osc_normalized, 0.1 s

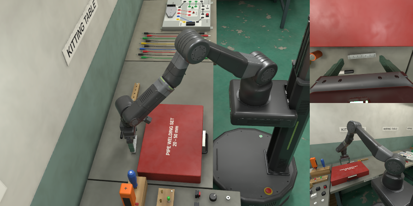R 624 283 52, 0 0 -100, -8 100 0, 110. Base. Camera 313 1118 1191, 15 -68 -72, -99 -12 -9

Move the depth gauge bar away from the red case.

[-0.002, 0.003, -0.052, 0.000, 0.000, 0.000, -1.00, 0.000, 0.000, 0.000]
